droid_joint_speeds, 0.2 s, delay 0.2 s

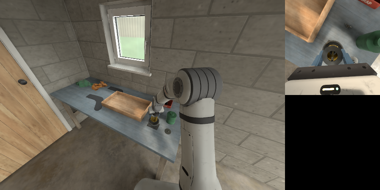R joints -15 25 115 0 23 0, 573 141 123, 28 8 -96, 26 -96 0, 57. Torso joints 459. Base. Camera 11 162 727, 81 11 -58, 14 -99 0

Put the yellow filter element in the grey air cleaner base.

[0.00, 0.04, 0.00, 0.00, -0.04, 0.00, 0.57, 0.000, 0.000, 0.000, 0.00]
